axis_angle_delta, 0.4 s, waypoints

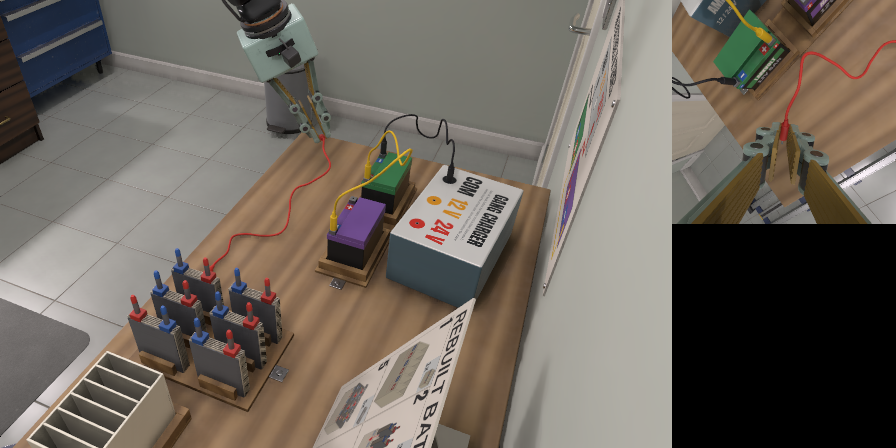R 770 -376 132, 23 -29 -93, -58 72 -37, 11. Base. Camera -142 -784 715, 71 28 -64, 38 -92 2

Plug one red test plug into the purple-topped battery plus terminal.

position: -3.7 -2.6 1.8; rotation: -0.67 0.43 0.61 31.5; gripper: 0.0
base: 0.0 0.0 0.0
